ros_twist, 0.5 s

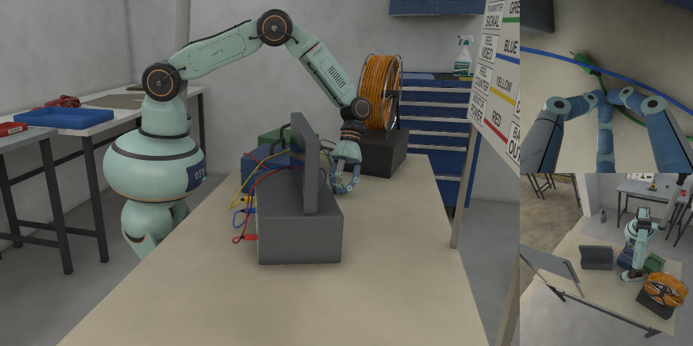R 541 -4 16, -9 -46 -88, 20 86 -47, 5, tips 0 -11 147, 10 4 146, -9 3 146. Base. Camera 627 -1192 493, -26 90 -34, 96 27 0

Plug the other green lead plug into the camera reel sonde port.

twist: {linear: {x: 0.000, y: 0.000, z: 0.000}, angular: {x: 0.00, y: 0.00, z: 0.00}}
gripper: {position: 0.000}
thumb: {thumb_x: 0.000, thumb_y: 0.015, thumb_z: 0.000}
index: {index_x: -0.015, index_y: -0.008, index_z: 0.000}
middle: {middle_x: 0.011, middle_y: -0.007, middle_z: -0.001}
cmd_vel: {linear: {x: 0.000, y: 0.000}, angular: {z: 0.000}}
